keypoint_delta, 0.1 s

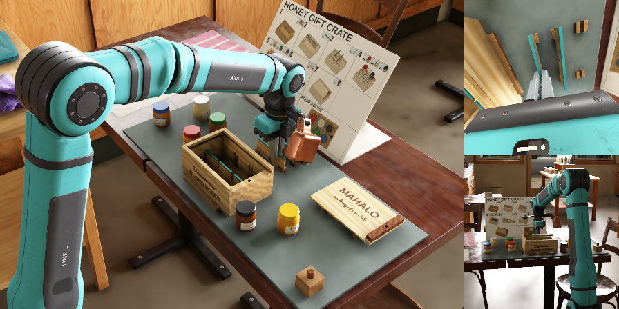R 115 888 1099, 0 100 0, 81 0 59, 3. Camera 934, 0 63 78, 100 -1 0

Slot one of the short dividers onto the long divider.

R500481500504500502496500497
